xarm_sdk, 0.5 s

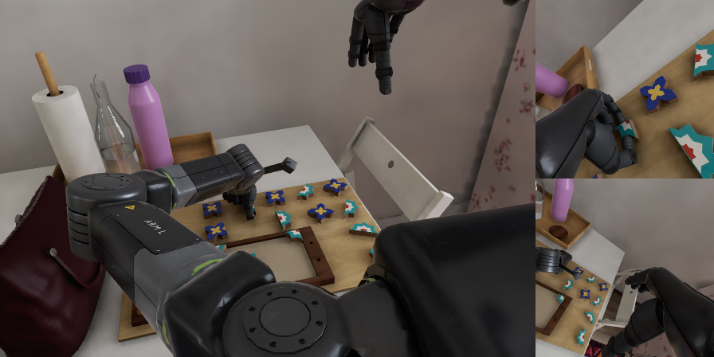R 437 22 409, 0 0 -100, 100 0 0, 96, tips 15 -12 123, 21 106 124, 4 106 125, -13 107 122, -28 104 102. L 642 216 11, 0 0 -100, -100 -6 0, 11, tips 17 -28 106, 18 -63 108, 6 -43 74, -10 -40 66, -21 -39 60. Base. Camera -105 247 621, 82 -9 -57, -15 -99 -6
right.set_servo_cartesian([436.7, 22.0, 408.8, -179.9, 0.2, 90.0])
right.set_gripper_position(850)
right.move_thumb(14.9, -12.0, 123.1)
right.move_index(21.1, 105.6, 124.2)
right.move_middle(3.9, 106.3, 125.3)
right.move_ring(-12.5, 106.7, 121.6)
right.move_little(-28.1, 104.4, 102.2)
left.set_servo_cartesian([642.3, 216.3, 11.3, -180.0, 0.1, -86.3])
left.set_gripper_position(95)
left.move_thumb(17.2, -27.6, 106.4)
left.move_index(17.7, -63.2, 107.9)
left.move_middle(6.5, -43.4, 74.1)
left.move_ring(-9.8, -40.0, 66.0)
left.move_little(-21.5, -39.2, 59.5)
base.move(0.0, 0.0, 0.0)

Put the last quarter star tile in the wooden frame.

right.set_servo_cartesian([436.7, 22.1, 408.8, -180.0, 0.2, 90.0])
left.set_servo_cartesian([642.6, 216.3, 21.0, -180.0, 0.1, -86.5])
left.set_gripper_position(0)
left.move_thumb(18.1, -33.2, 104.0)
left.move_index(19.0, -56.4, 105.1)
left.move_middle(6.5, -43.4, 68.3)
left.move_ring(-9.8, -39.9, 60.2)
left.move_little(-20.4, -40.3, 55.3)
